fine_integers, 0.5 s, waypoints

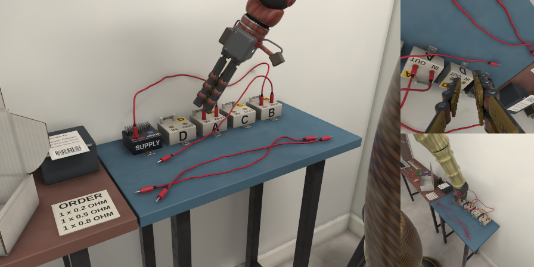R 607 -24 881, 37 34 -86, -47 87 15, 23. Camera 29 509 1179, 67 -59 -44, -66 -75 -1
60711,-2434,88130,-5979,25946,3588,2285

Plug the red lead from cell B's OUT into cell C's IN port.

61663,3671,86448,-16249,24268,1144,2284
